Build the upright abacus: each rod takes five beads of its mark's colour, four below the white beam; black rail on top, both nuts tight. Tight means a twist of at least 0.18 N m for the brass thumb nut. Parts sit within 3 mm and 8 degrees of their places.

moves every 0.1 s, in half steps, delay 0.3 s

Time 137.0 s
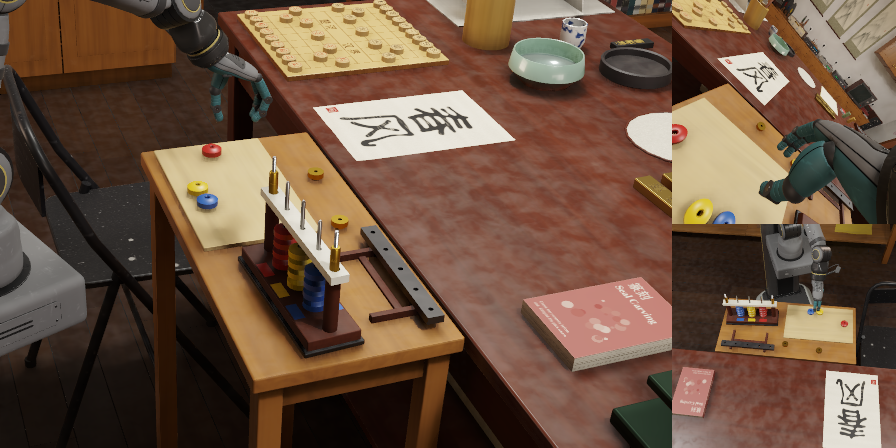C532 R470700644497600499595503530044t513511604i520567605m506567605e400623577

R460568596
R466570586503502499500
R476568560
R487560534
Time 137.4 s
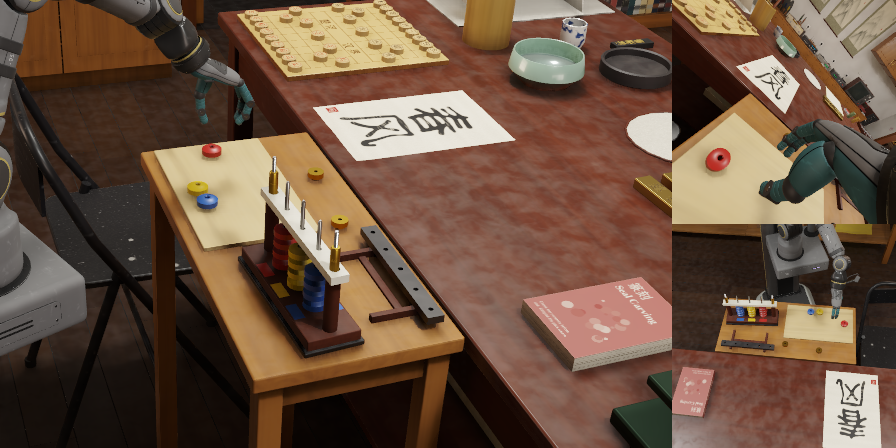C532 R463712663499600499597501526044t513511604i520567605m506567605e403628592

R494540511
hold
hold
hold
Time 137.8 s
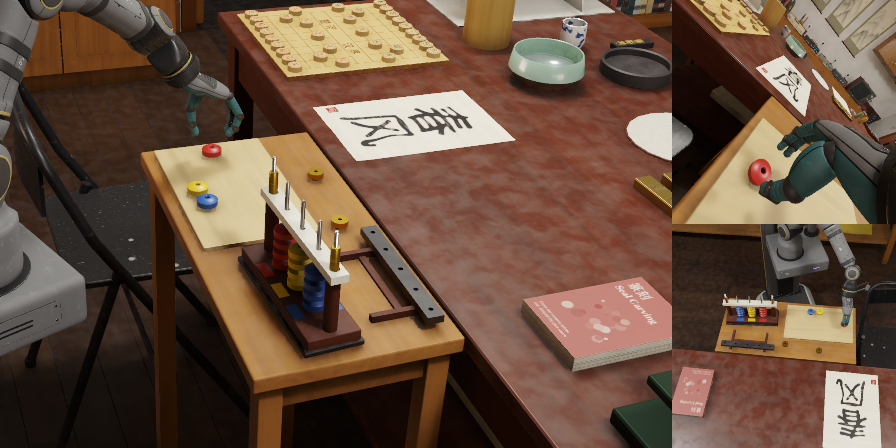C532 R458724674500600500597500525044t513511604i520567605m506567605e404637604

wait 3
R503498499
hold
hold
R503512499
R503524499
R501532498
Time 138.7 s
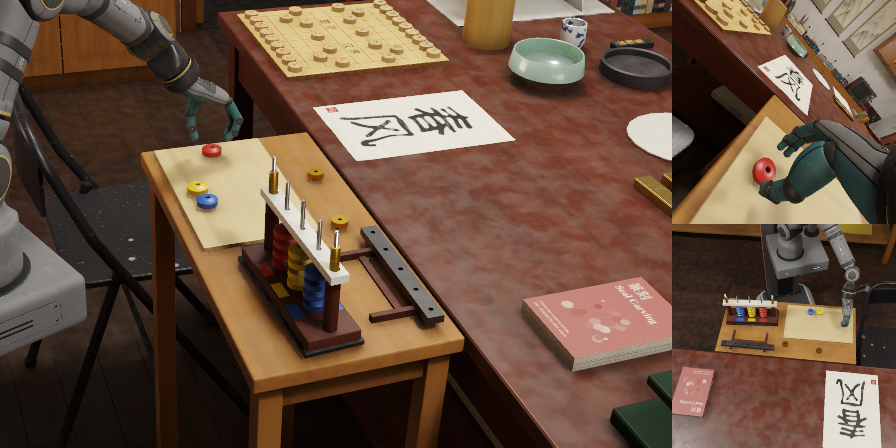C532 R458725674500600500597500525044t513511604i520567605m506567605e404637604

R501530498t500504500i500497500m500497500
R501522498t500506500i500495500m500495500
R503514499501502498500i500495500m500495500
Rt500504500i500495500m500495500
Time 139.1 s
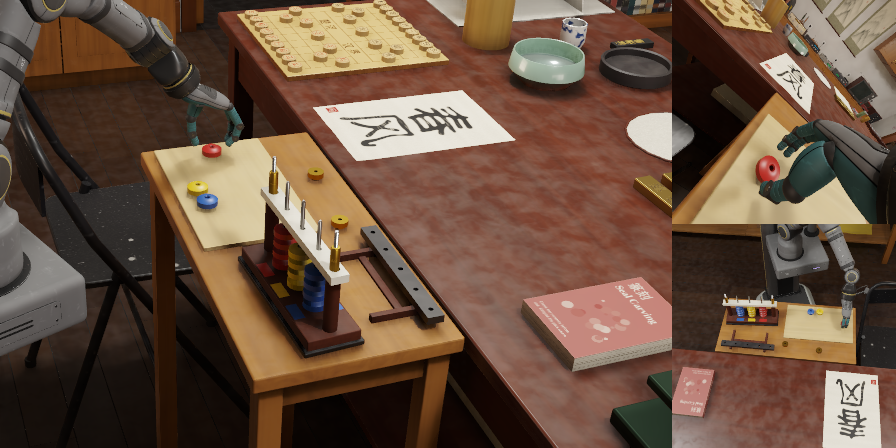C532 R458728673500600500597500525044t513511604i520567605m506567605e404638606

Rt500501500i500499500m500499500
Rt500505499i500498499m500497499
R501496498t500499500i500499500m500499500
R501480498t500503500i500498500m500498500
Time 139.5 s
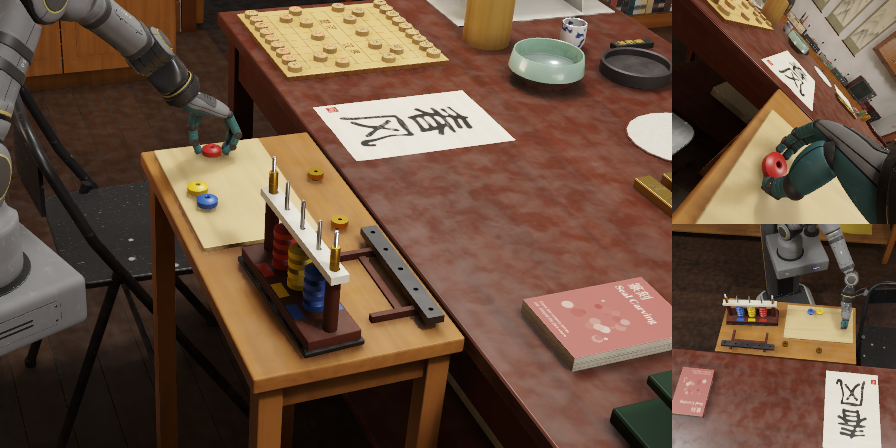C532 R459731673500600500597500524033t513516604i520562605m506562605e404639607

R502462494t500507499i500496500m500496499
R509444480t501510498i500495499m500495498
R518436458
R529432432t500510498i499494499m499495499
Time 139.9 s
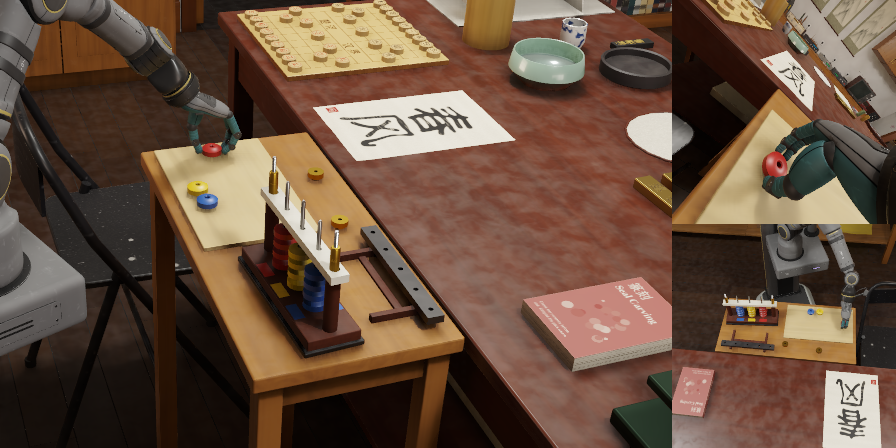C532 R458730673500600500597499524031t513517604i520561605m506560605e403639607

R536432411t500509498i499495499
R539434399
R541434396
R543434396t501508499i500496499m500496499
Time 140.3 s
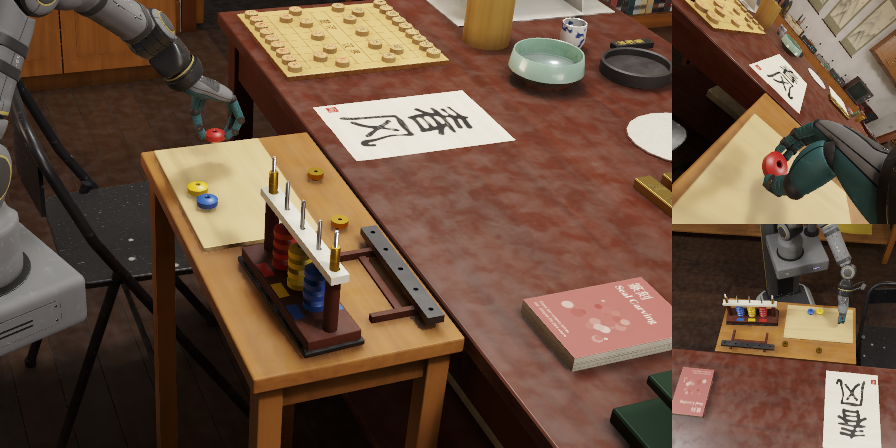C532 R461720667501600500597499524028t513519604i520559605m506559605e403633599

R542434398t501507499
R542434398
R540434397t501506499i499497500m500497499
R540434397m500498500
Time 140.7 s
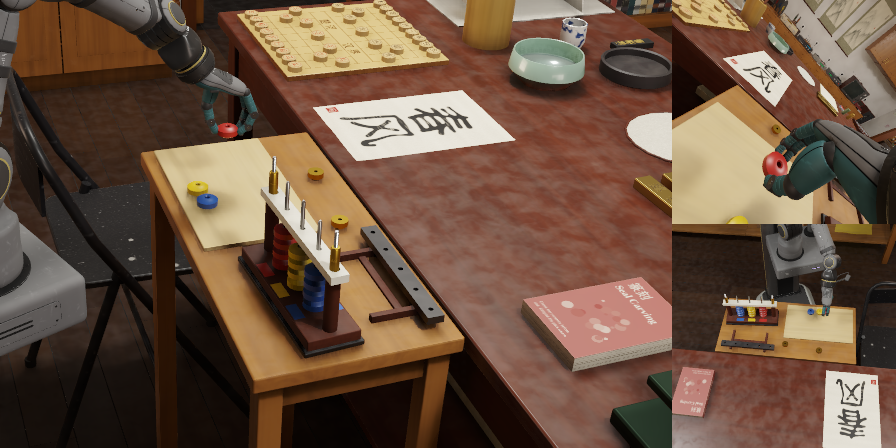C532 R468708649501600501597499524028t513519604i520559605m505559605e401625584

R542434398t500505500
R542436398t500504500i500498500
R543438396t500503499m501498499
R544446392t500502499m501499499
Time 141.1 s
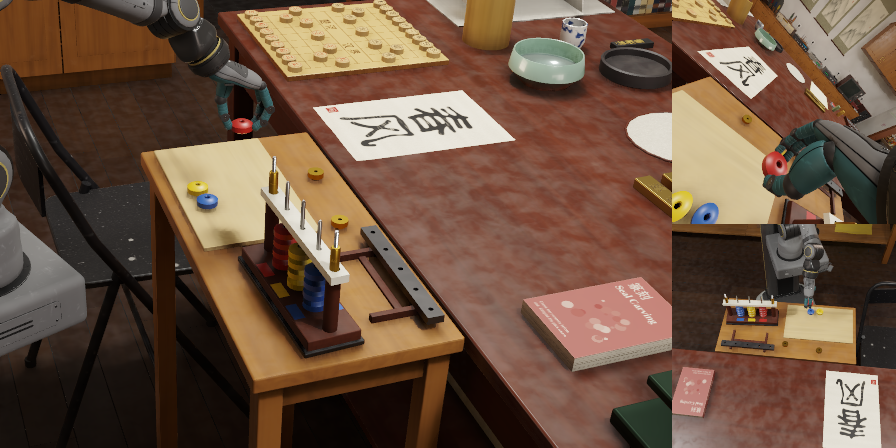C532 R475696631501600501597499524028t513519604i520559605m505559605e396621572

R545456390i500499500
R546474387t500501500
R546490385t500503500
R544508392t501505500i499498499
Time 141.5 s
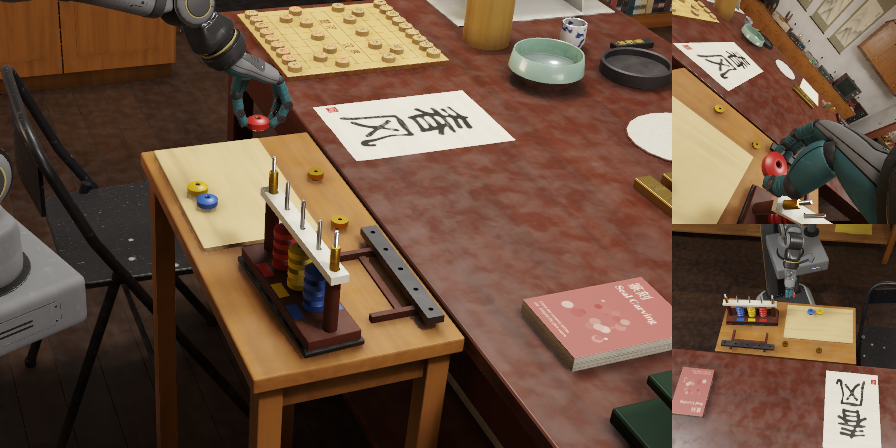C532 R482685612500600501597499524029t513518604i520559606m506559605e391621564

R539522408i499497499m500498500
R527532437
R516536465t500503499
R507526485t500502500i500498500m500499500
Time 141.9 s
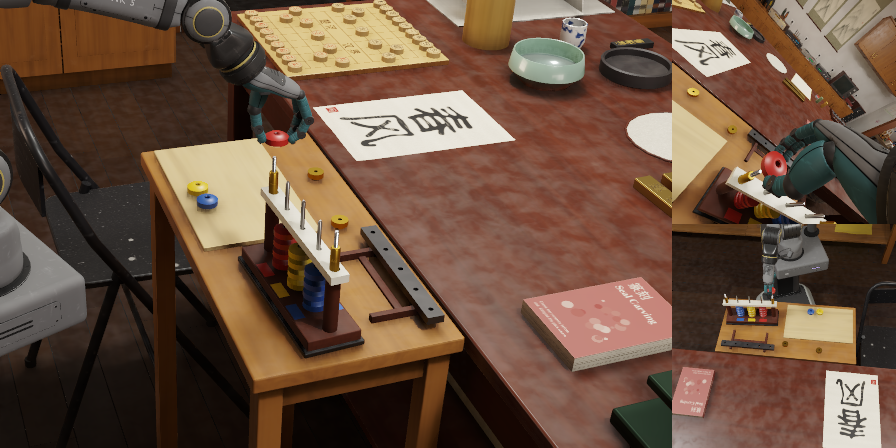C532 R490682592500600501597500524029t513518604i520560606m506559605e391621562

hold
Rt500502500
Ri500499500
hold
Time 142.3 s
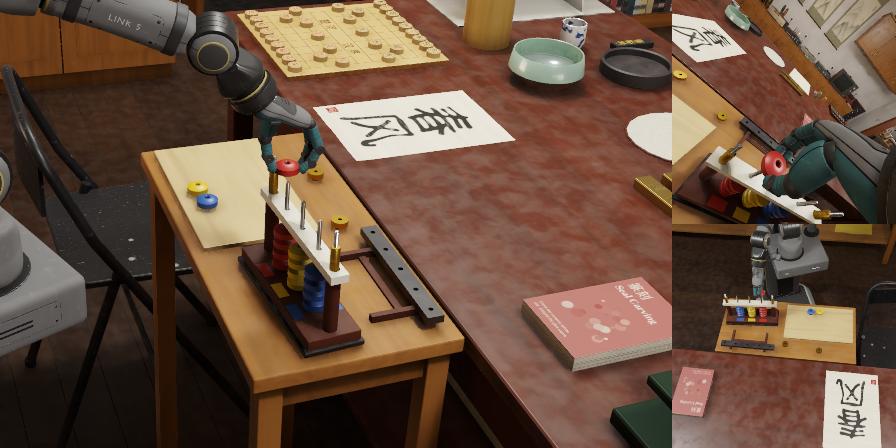C532 R493688584500600500597500524029t513518605i520559605m506559605e394621563

Rt500502500
hold
R501500503
R501502504t500501499
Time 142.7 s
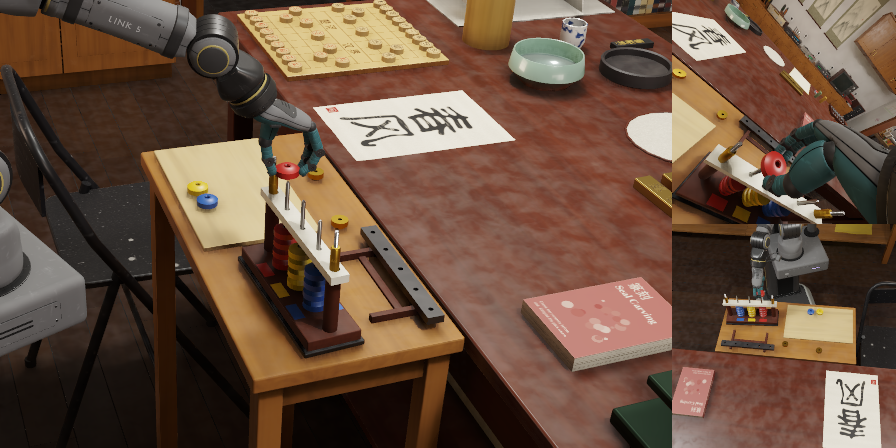C532 R493688583500600500597500524029t513518605i520559606m506559605e394621563

hold
hold
hold
Rt500503500
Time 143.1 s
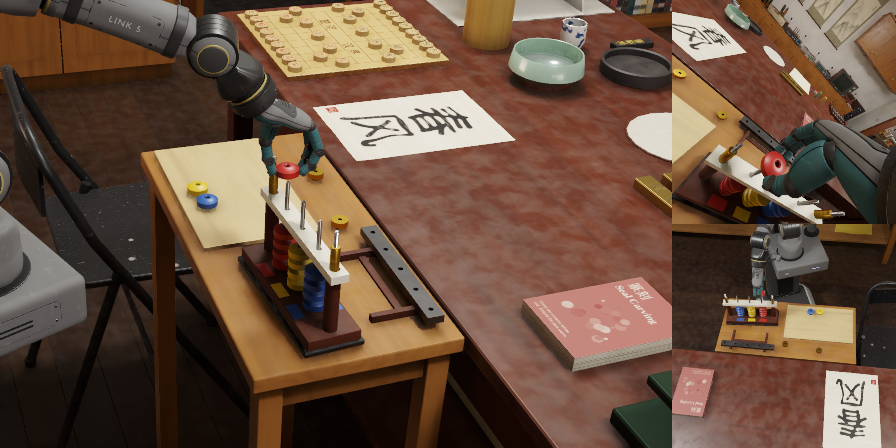C532 R493688584500600500597499524029t513517605i520560606m506559605e394621563

Rt500505500i500498500
R503504499
R503512497t500503500
R505520497i500498499
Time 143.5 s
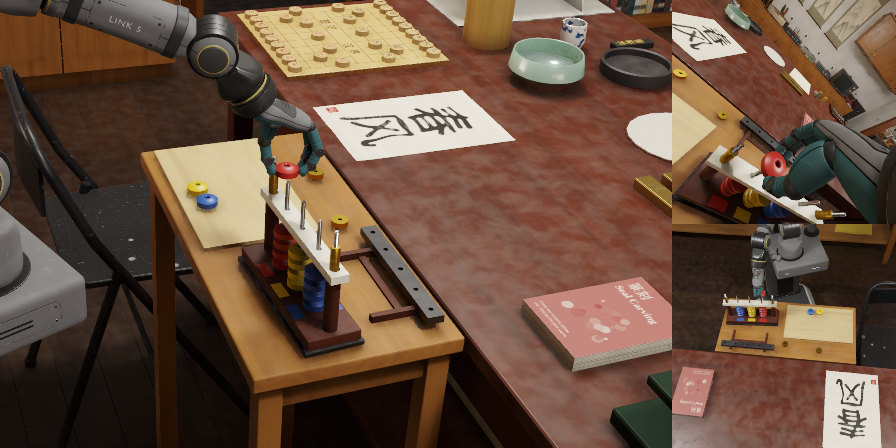C532 R493689584500600500597500524029t513517604i520559606m506559605e394621563

R503524499
R503530499t501502499
R500540500
R502548501
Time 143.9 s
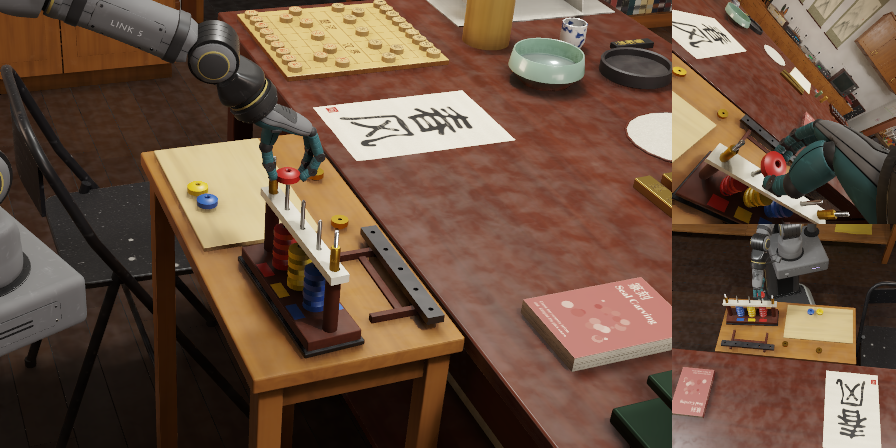C532 R494691584500600500597500524029t513518605i520559606m506559605e395621564

R502548501t500502500
R502534501t500501500i500499500
R500518500t500501500i500501500m500501500
R500506500t500499500
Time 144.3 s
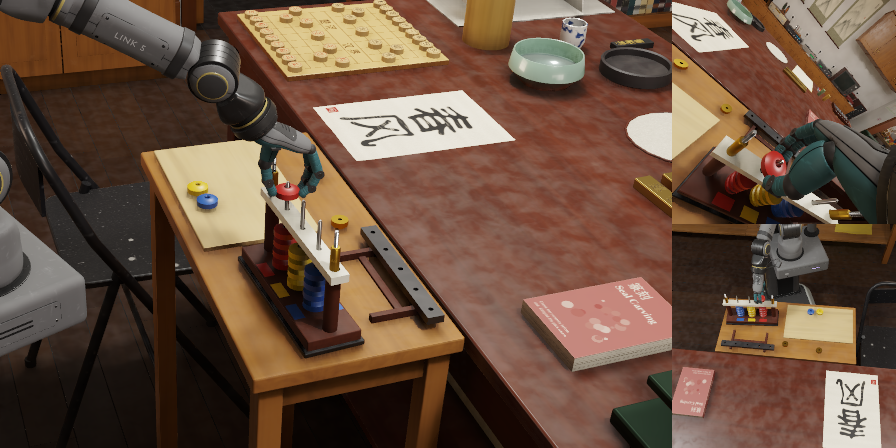C532 R494698584500600500597500524029t513518604i520559605m506559605e397621565

Rt500498500i500502500m500502500
Rt500497500i500502500m500503500
Rt500496500i500504500m500505500
Rt500497500i500504500m500505500
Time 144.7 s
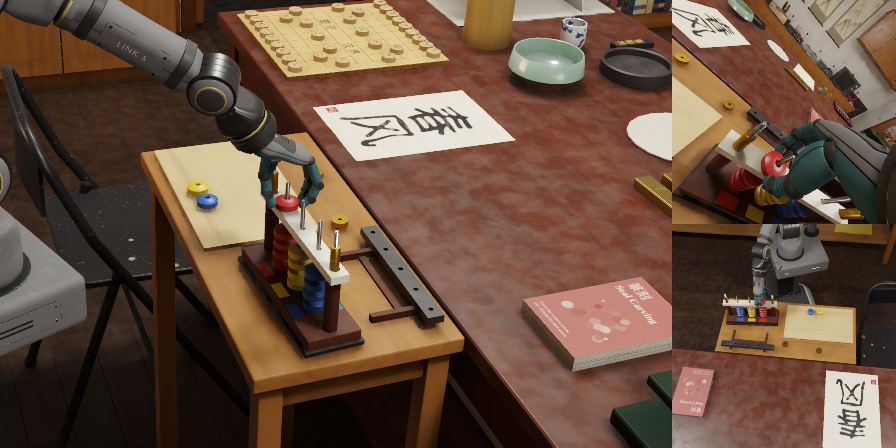C532 R494702583500600500597500524031t513517604i520560605m506560605e399621567

hold
hold
hold
hold
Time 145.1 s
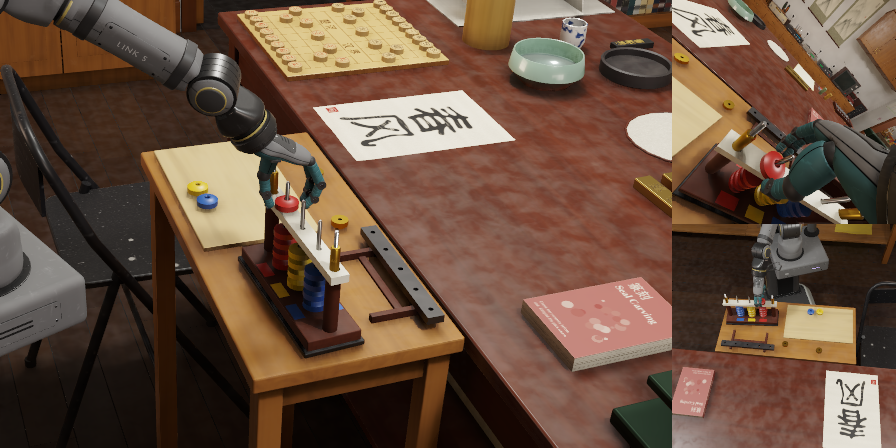C532 R494702583500600500597500524039t513513604i521564605m506565605e399621567

hold
R500478500
R500456500
R499432502
R498424506t500498500i499502500m499502500
R485424527
R469434551i500502500
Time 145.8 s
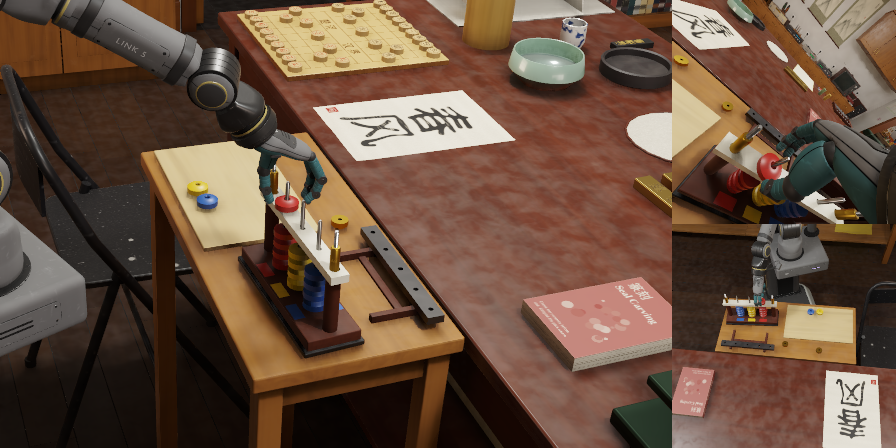C532 R494698583501600500597499524040t513513604i521565605m506566605e397621566

R449462578499502502500
R437492595499504502500
R432528604499506502500
R433554602500506500500
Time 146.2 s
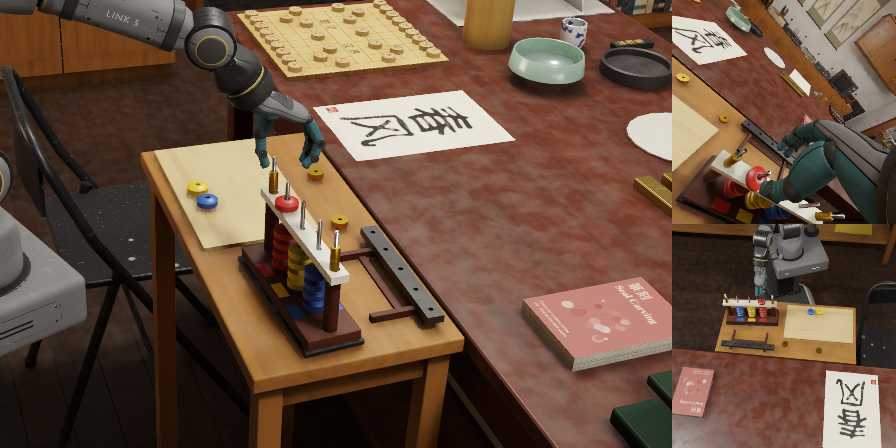C532 R490684589501600500597499524043t513511604i520567605m505568605e390621561

R436570597500506500500
R438578593500506500500
R440580592501506503500
R440580592501506503500
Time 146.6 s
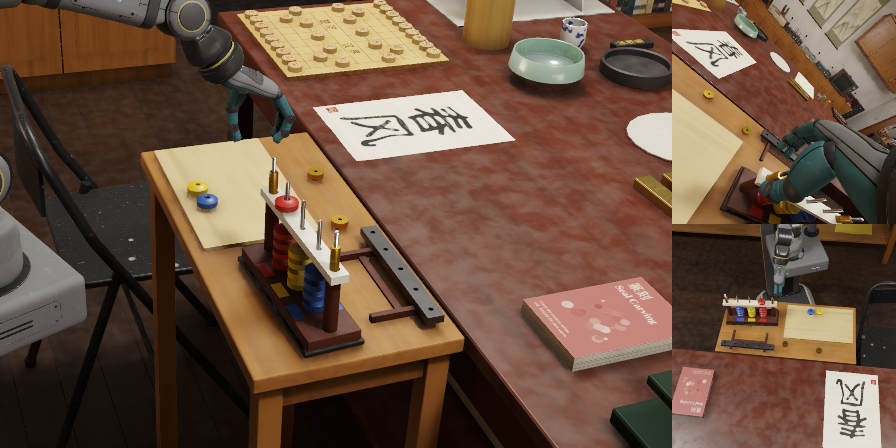C532 R480688605500600500598500521044t513511604i520567605m505568605e388621561

R440580592502506501500
R438580591502506501500
R442580586
R447580577
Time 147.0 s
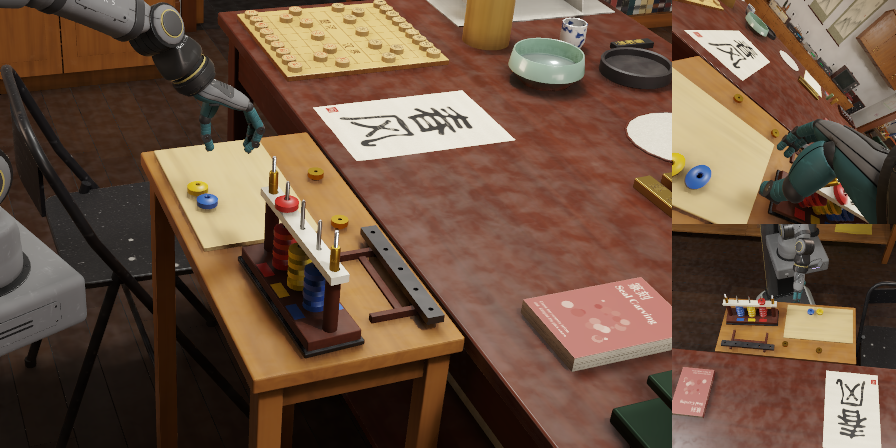C532 R469702621500600499598500518044t513511604i520567605m505568605e391621567

R463574555500502500500
R479566531
R494542511
R499520502502500501500
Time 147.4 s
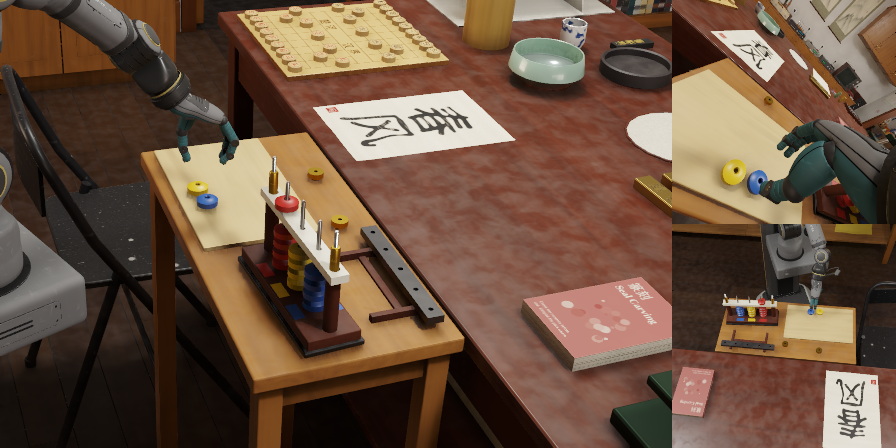C532 R458716637500600499599501515044t513511604i520567605m505568605e398623577

hold
hold
hold
hold
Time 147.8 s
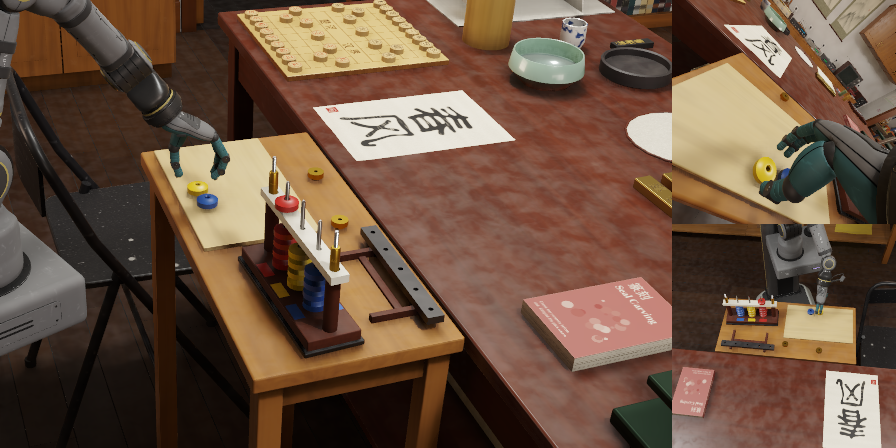C532 R455725641500600500599500515044t513511604i520567605m505568605e401625584

hold
R503500499
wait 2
R503510499
R503522499
R503532499
R503532499t500503500i500497500m500497500
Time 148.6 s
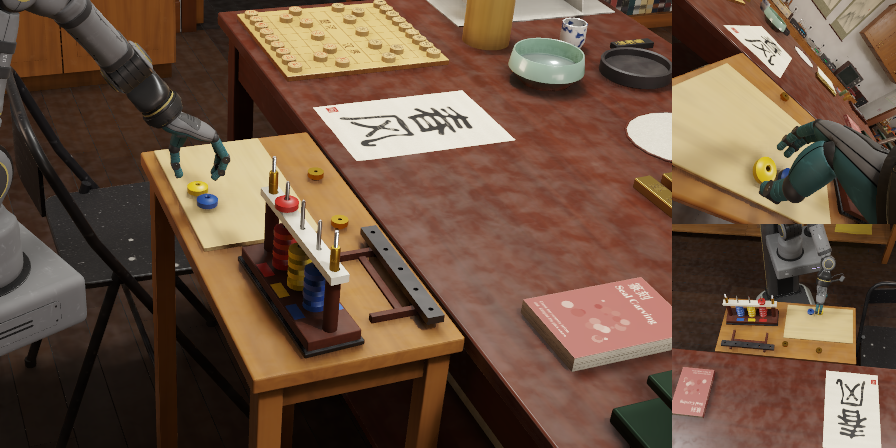C532 R456725641500600500599500515044t513511604i520567605m505568605e401625584

R500524500t500506500i500495500m500495500
R500512500i500495500m500495500
R500504500t500505500i500495500m500495500
Rt500501500i500499500m500499500
